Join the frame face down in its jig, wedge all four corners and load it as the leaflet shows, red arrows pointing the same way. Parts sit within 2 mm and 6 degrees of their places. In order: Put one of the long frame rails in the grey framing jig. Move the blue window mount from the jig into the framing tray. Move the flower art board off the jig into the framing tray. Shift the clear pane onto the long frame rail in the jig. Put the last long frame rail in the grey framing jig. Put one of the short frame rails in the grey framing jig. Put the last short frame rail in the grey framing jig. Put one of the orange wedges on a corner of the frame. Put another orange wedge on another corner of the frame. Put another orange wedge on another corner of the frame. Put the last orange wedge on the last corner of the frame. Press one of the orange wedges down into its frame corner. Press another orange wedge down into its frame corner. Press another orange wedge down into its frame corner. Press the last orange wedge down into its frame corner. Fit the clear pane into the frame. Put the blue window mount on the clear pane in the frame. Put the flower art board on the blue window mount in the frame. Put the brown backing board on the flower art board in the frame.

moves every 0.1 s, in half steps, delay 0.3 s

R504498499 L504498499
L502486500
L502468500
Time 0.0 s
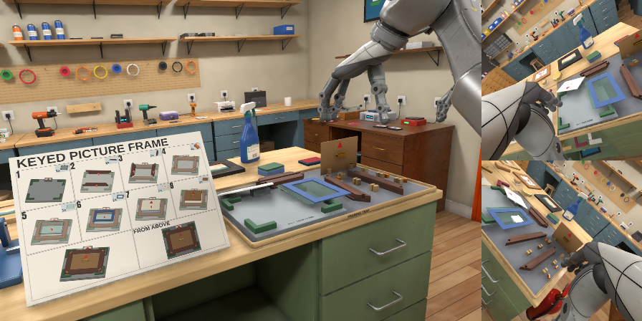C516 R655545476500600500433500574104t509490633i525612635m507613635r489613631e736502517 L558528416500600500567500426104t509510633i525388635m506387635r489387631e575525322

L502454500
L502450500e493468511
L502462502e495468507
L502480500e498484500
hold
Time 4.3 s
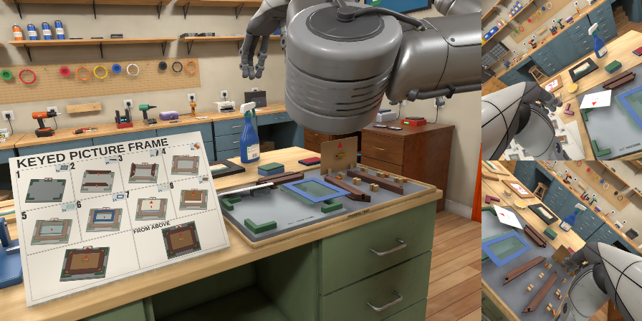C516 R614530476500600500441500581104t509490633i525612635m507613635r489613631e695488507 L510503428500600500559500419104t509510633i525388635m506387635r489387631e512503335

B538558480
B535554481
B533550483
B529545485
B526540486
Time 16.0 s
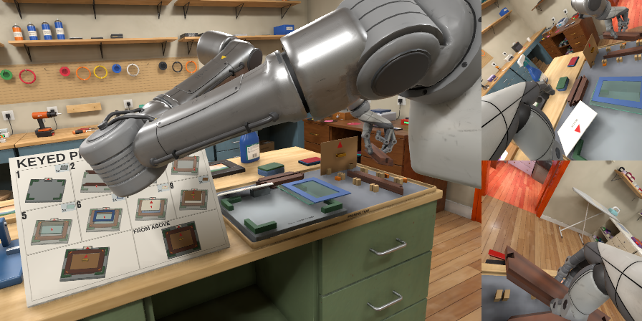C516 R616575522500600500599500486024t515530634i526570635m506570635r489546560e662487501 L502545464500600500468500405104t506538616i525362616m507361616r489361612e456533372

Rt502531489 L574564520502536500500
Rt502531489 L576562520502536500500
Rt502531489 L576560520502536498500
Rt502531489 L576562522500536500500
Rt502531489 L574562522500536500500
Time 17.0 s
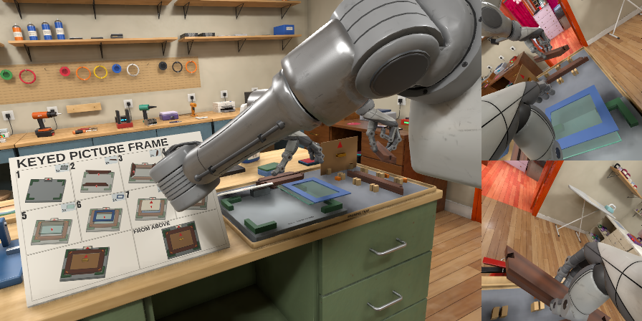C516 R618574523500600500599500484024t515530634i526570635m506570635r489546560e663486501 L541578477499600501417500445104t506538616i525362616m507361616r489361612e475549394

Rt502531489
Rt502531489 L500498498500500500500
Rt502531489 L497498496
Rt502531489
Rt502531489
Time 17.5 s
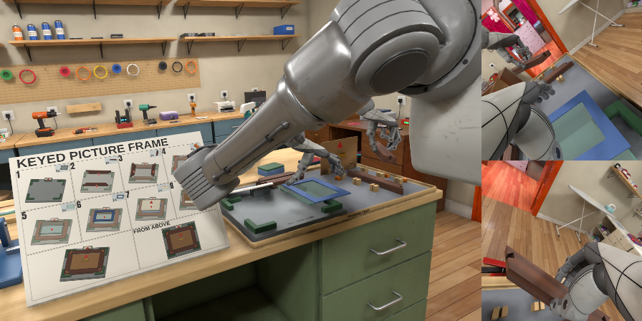C516 R618574523500600500599500484024t515530634i526570635m506570635r489546560e663486501 L551586480500600501409500459104t506538616i525362616m507361616r489361612e480551399

Rt502531489
R497496496t502531489 L497498496
R495496495t502531489 L495498495
Rt502531489
Rt502531489
Rt502531489
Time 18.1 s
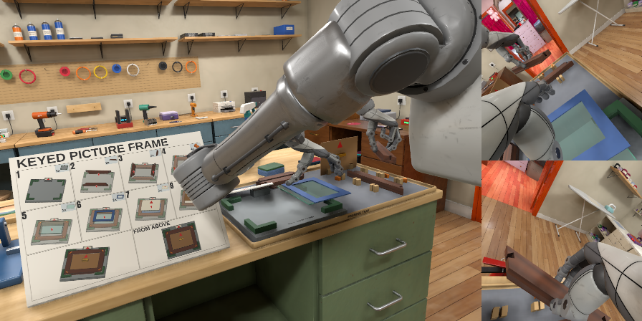C516 R618574523500600500599500484024t515530634i526570635m506570635r489546560e662486501 L550586479499600501409500458104t506538616i525362616m507361616r489361612e480551399

Rt502531489
Rt502531489 L500504498
Rt502531489 L499514496
Rt502531489 L499524496498500498500
Rt502531489 L500528498
Rt502531489 L500528498
Rt502531489 L501526496
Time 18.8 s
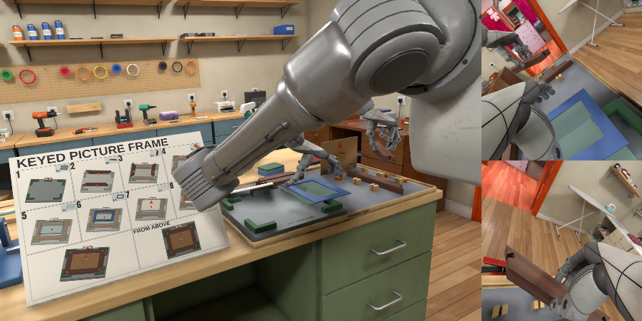C516 R618574523500600500599500484024t515530634i526570635m506570635r489546560e662486501 L550588479500600501409500458104t506538616i525362616m507361616r489361612e480552398

Rt502531489 L499520496
Rt502531489 L500510498
Rt502531489
Rt502531488
Rt502531488 Lt500499500i500502502m500503502r500503503
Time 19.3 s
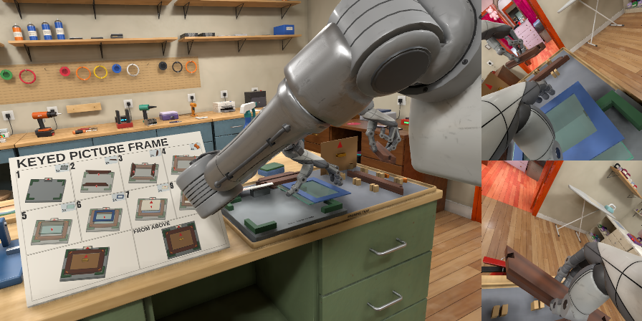C516 R618574523500600500599500484024t515530634i526570635m506570635r489546560e662486501 L550595479500600500409500458104t506538616i525362616m507361616r489361612e482554397

Rt502531489 Lt500496502i500504504m500505504r500505505
Rt501531489 Lt501495503i500504505m500505505
Rt501530489 Lt500495504i500505504m500504504r500505504
Rt501531489 Lt500496506i500506505m500504504r500506504
Rt501531489 Lt500496505i500506505m500505504r500505504
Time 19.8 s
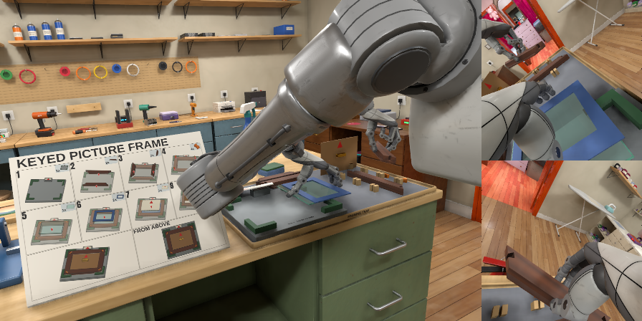C516 R618574523500600500599500484024t515530634i526570635m506570635r489546560e662486501 L550595479500600500409500458104t506535617i525364618m507365619r489365616e482554397

Rt501531489 Lt500498503i500505504m500505504r500505504
Rt501531489 Lt500501498i500506505m500505504r500504504
Rt501531489 Li500506504m500505504r500505504
Rt501531489 Li500507504m500505503r500505504
Rt501531489 Li500508504m500505503r500506504
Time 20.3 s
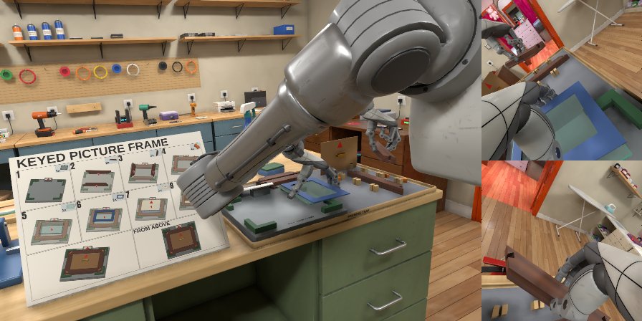C516 R618574523500600500599500484024t515530634i526570635m506570635r489546560e662486501 L550595479500600500409500458104t506530624i525372625m507372625r489372622e482554397

Rt501531489 Lm500505503r500506503
Rt501531489 Li500504503m500504503r500506503
Rt501531489 Li500499500m500505503r500506503
Rt501531489 Li500499499m500505503
Rt501531489 Lm500505503r499500500
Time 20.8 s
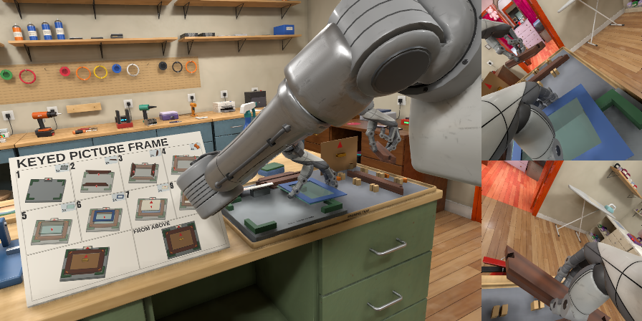C516 R618574523500600500599500484024t515530634i526570635m506570635r489546560e662486501 L550595479500600500409500458104t506532621i525382631m506380631r489381628e482554397

Rt501531489 Lm500505502r500499499
Rt501531489 Lm500505501
Rt501531489 Lm500505500
Rt501531489 Lm500505500
Rt501531489 Lt500495503i500502501m500501500
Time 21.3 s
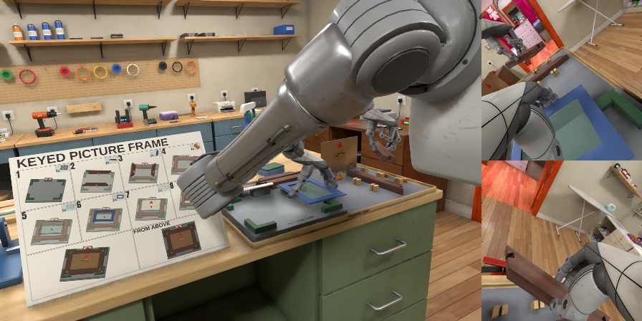C516 R618574523500600500599500484024t515530634i526570635m506570635r489546560e662486501 L550595479500600500409500458104t506532621i525380631m506387635r488383629e482554397

Rt501531489 Lt499488507i500507502m500502501r500501500
Rt501531489 Lt499482509i500510503m500504501r500502501
Rt501531489 Lt498485507m500506501
Rt501531489 Lt498486505i499510503m500508500r500502501
Rt501531489 Lt497487505m500509501r500504501
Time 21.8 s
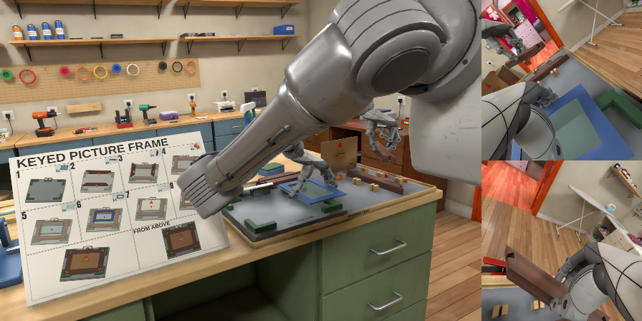C516 R618574523500600500599500484024t515530634i526570635m506570635r489546560e662486501 L550595479500600500409500458104t507528625i525383631m506390635r489383629e482554397

Rt501531489 Lt497488505
Rt501531489 Lt497488505
Rt501531489 Lt497488504r500502501
Rt501531489 L497498496t497482506i500511503r500502501
Rt501531489 L497492496t496482506m500508500r500503501
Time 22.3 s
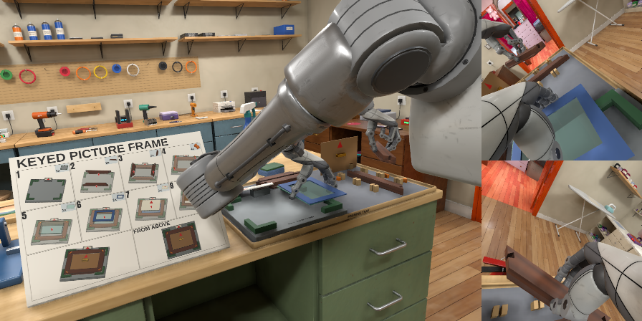C516 R618574523500600500599500484024t515530634i526570635m506570635r489546560e662486501 L550595479500600500409500458104t507527626i525385632m506392636r489385630e482554397

Rt501531489 L500488498t496484505i500513504m500509500r500505501
Rt501531489 L500484498t495485505i499513504
Rt501531489 L499486496t495485504m500508500
Rt501531489 L497494496t500471505i499519503m500514499r500506501
Rt501531489 Lt500472504i500516502m500512499
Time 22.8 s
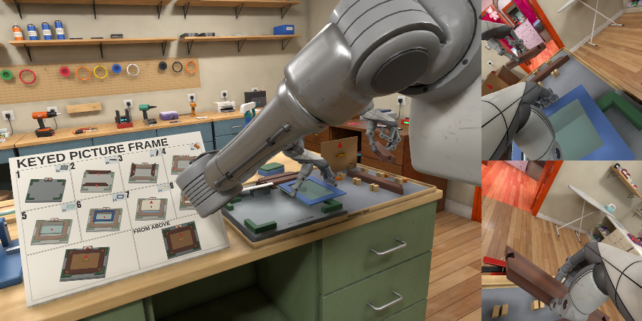C516 R618574523500600500599500484024t515530634i526570635m506570635r489546560e662486501 L550593479500600500409500458104t507523628i525387633m506395635r489387630e481553397

Rt501531489 Lt500477503i500514501m500510499r500505501
Rt501531489 Lt500475503i500517499m500512499r500504501
Rt500531489 Lt500479501i499514498m500511499r500503500
Rt500531489 Lt500479500
Rt500531489 Lt500478499i499512499m500507499r500502500
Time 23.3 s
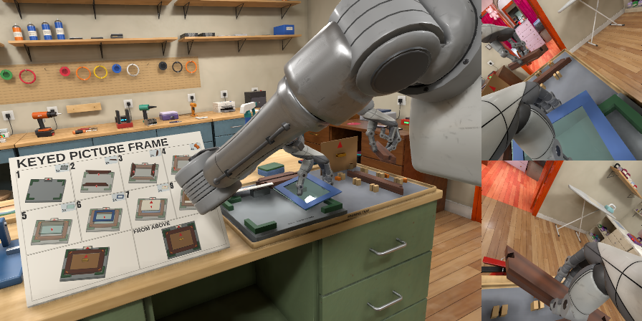C516 R618574523500600500599500484024t515530634i526570635m506570635r489546560e662486501 L550591479499600500409499458073t511498635i524406637m506411635r489394632e481552398

Rt500531489 L499506496502500498500t500479499i500511499r500502500
Rt500531489 L500504498500500500500t499487500i500504501m500497501r499500500
Rt500531489m500485494 L502504498498500502500t500495499i500497500m500490501r500503500
Rt500531489 L502502498497500505500t499505499i500489500m500483501r500500499
Rt500531489 L502498498495500507500t500503499i500493500m500487500r500504500
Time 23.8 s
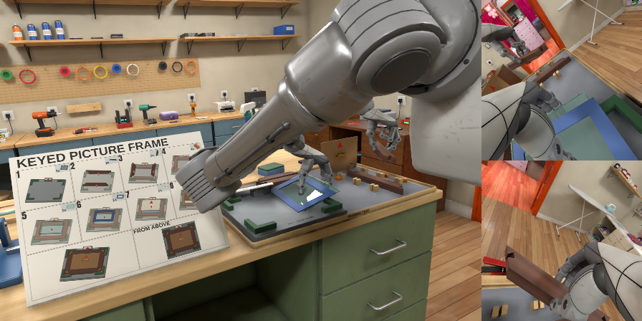C516 R618574523500600500599500484024t515530634i526570635m506570635r489546560e662486501 L550590479498600500409498458063t511494635i524411635m506419634r489398632e481552399

Rt500531489 L504494497495500509500t499507499i501491500m500490500r500499500
Rt500531489 L504494497497500508500t500503500i500497500m500496500
Rt500531489 L502494498499500506500t499505500i500496500m500495500r500495500
Rt500531489 L502496498t499506500i500495500m500493500r500493500
Rt500531489 Lt499509500i500492500m500490500r500491500
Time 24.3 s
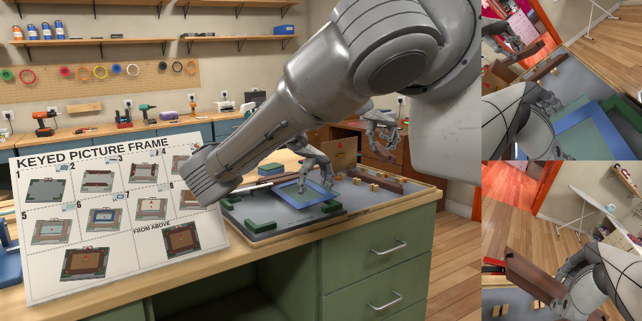C516 R618574523500600500599500484024t515530634i526570635m507570636r489546560e662486501 L551591479491599495410490458082t511498634i525399636m506400636r489400632e482550403

Rt500531489 Lt499510498i500491499m500489499r500490499
Rt500531489 Lt499510496i500490496m500489497r500489497
Rt500531489 Lt499507497
Rt501531489 Li500493497r500496498
Rt501531489
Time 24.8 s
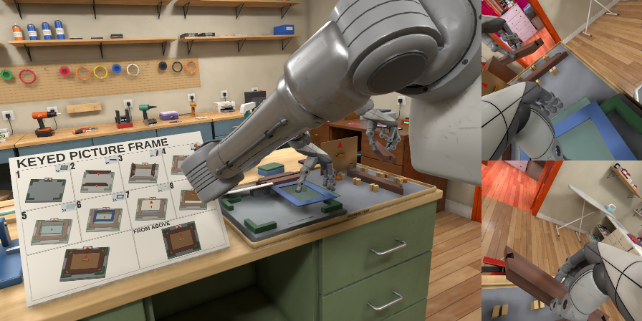C516 R618574523500600500599500484024t515530634i526570635m507570636r489546560e662486501 L551590479489599495410488458104t509509633i525388635m507388635r489388631e483549403

Rt501531489
Rt501531489 Lt500501499i500498498m500499499r500499499
Rt501531489 L500492498t500503498i500493496m500497498r500497498
Rt501531489 L500486498t500501499i500498498m500500499r500499500
Rt501531489 L500478498501502496500t500504498i500495496m500497498r500497498
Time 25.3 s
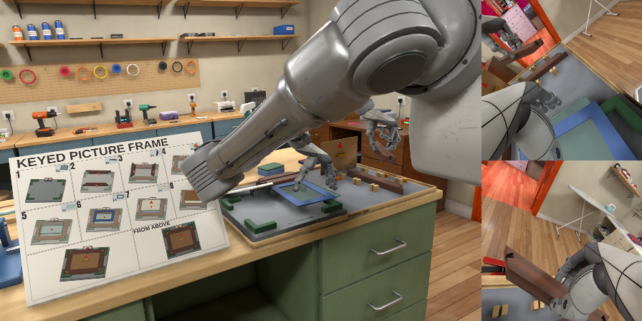C516 R618574523500600500599500484024t515530634i526570635m507570636r489546560e662486501 L551590479489599495410488458104t508515630i525384633m507382633r488382628e483549403

Rt501531489 L497474496505502491500t500501500i501496497m500499500r500499500
Rt501531489 L497472496505500491500t499504498i501493495m500496498r500496497
Rt501531489 L497476496503500493500t499507497i500492494m500493495r500493495
Rt501531489 L500484498501500496500
Rt501531489
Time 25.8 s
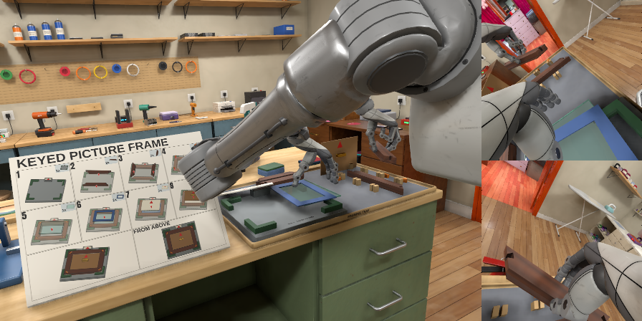C516 R618574523500600500599500484024t515530634i526570635m507570636r489546560e662486501 L551585479493600497409493458104t508518628i525379630m507379631r488378627e481548403

Rt501531489
Rt501531489 Li500499500
Rt501531488 L498500502
Rt501531488 L497502521502500498500
Rt501531489 L494504543502502498500
R500498498t501531489 L493504562502504498500
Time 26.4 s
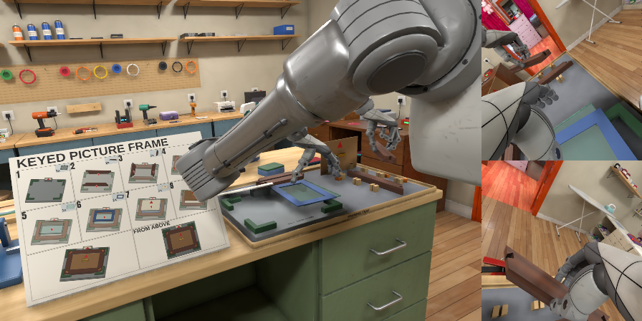C516 R618574523500600500599500484024t515530634i526570635m507570636r489546560e662486501 L551583480495600498409494458104t507523626i525373625m507372626r488372622e481548403

Rt501530489 L492506572501506496500
Rt501531488 L492506574503504495500
Rt501531488 L492506572503504495500
Rt501531488 L492508560504504497500
Rt501530489 L494512545504502497500
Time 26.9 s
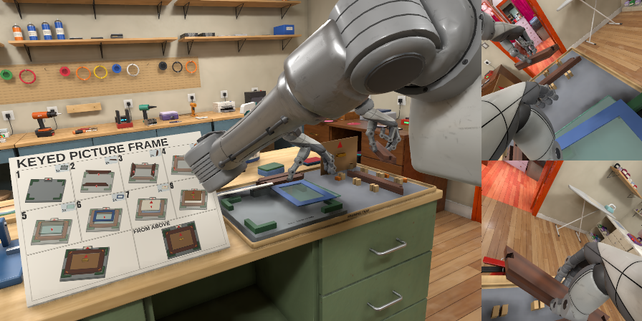C516 R618574523500600500599500484024t515530634i526570635m507570636r489546560e662486501 L550585494498600498408497461104t507523626i525372625m507372626r488372622e487544412

Rt501530489 L495516523
Rt501530488m499484493 L497516507502500500500
Rt501530488 L498516498
Rt501530489 L497514496
Rt501530489
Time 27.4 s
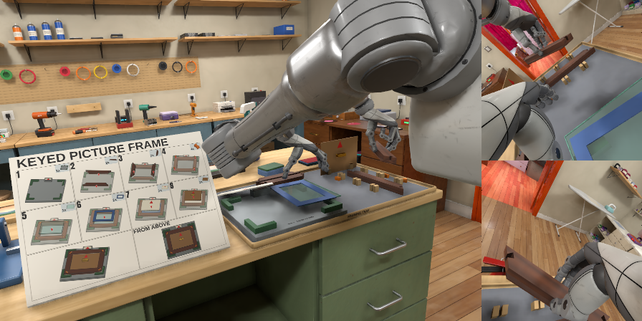C516 R618574523500600500599500484024t515530634i526570635m507570636r489546560e662486501 L548589507500600500407500463104t507523626i525372626m507372626r488372622e493542419

Rt501530489
Rt501530489
Rt501530489
Rt501530489 L499498496
Rt501530489 L501498492
Rt501530489 L504498487
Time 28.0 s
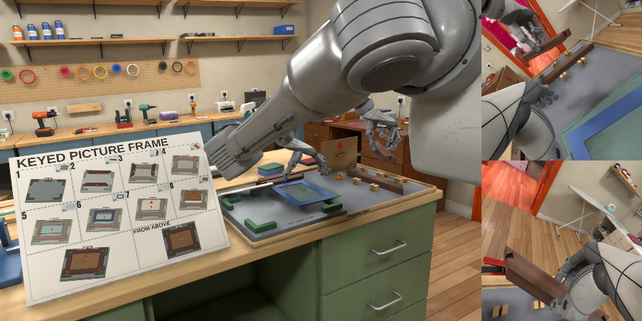C516 R618574523500600500599500484024t515530634i526570635m507570636r489546560e662486501 L548591507500600500407500463104t507523626i525372626m507372626r488372622e493543418

Rt501530489 L504498485
Rt502530489 L504498485
Rt502530489 L505498481
Rt502530489 L507498479
Rt502530489 L507498477
Rt502530489 L507498477
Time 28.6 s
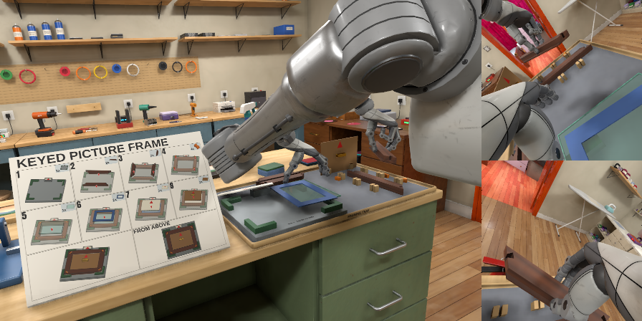C516 R618574523500600500599500484024t515530634i526570635m507570636r489546560e662486501 L549591504500600500407500463104t507523626i525372626m507372626r488372622e492545416

Rt502530489 L507498477
Rt502530489 L507498477
Rt502530489 L507498477
Rt502530489 L507498477
Rt502530489 L509498477
